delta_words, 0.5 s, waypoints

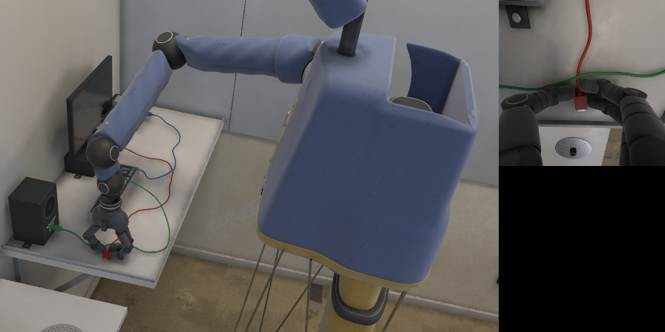R -266 1286 1308, -1 100 -5, 98 0 -20, 12, tips 0 -23 159, 15 4 160, -15 19 160. Base. Camera 1289, 7 57 82, 99 -13 0

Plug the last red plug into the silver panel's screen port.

R down 1 close 12t500520491i500488493m500484493 B500500500
